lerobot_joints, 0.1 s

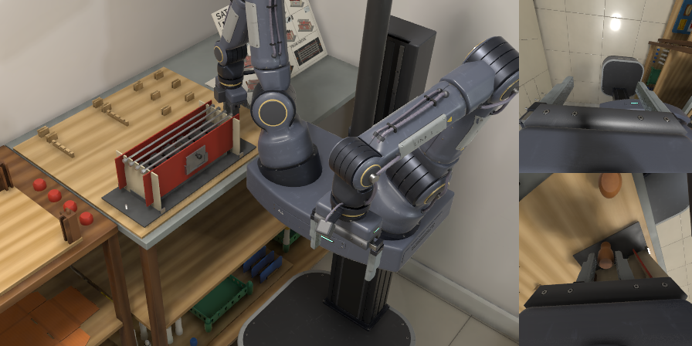R joints 52 -9 -55 141 -3 25 98, -7 -403 80, 0 0 -100, 39 92 0, 33. L joints -11 6 -1 103 -20 76 17, 386 222 276, 0 0 -100, 0 -100 0, 110. Torso joints 528. Base. Camera 1134 625 1178, -59 -48 -64, -64 77 2
{"right_j1.pos": 51.8, "right_j2.pos": -9.1, "right_j3.pos": -55.2, "right_j4.pos": 141.4, "right_j5.pos": -3.3, "right_j6.pos": 24.6, "right_j7.pos": 98.0, "right_grip.pos": 30, "left_j1.pos": -11.5, "left_j2.pos": 6.3, "left_j3.pos": -0.6, "left_j4.pos": 103.1, "left_j5.pos": -20.3, "left_j6.pos": 75.6, "left_j7.pos": 16.8, "left_grip.pos": 100, "t1.pos": 528.2, "forward.pos": 0.0, "left.pos": 0.0, "turn_left.pos": 0.0}

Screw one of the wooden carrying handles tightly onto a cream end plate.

{"right_j1.pos": 43.0, "right_j2.pos": -11.8, "right_j3.pos": -62.5, "right_j4.pos": 141.3, "right_j5.pos": -11.1, "right_j6.pos": 25.1, "right_j7.pos": 77.1, "right_grip.pos": 30, "left_j1.pos": -11.5, "left_j2.pos": 6.3, "left_j3.pos": -0.6, "left_j4.pos": 103.0, "left_j5.pos": -20.3, "left_j6.pos": 75.6, "left_j7.pos": 16.8, "left_grip.pos": 100, "t1.pos": 527.7, "forward.pos": 0.0, "left.pos": 0.0, "turn_left.pos": 0.0}
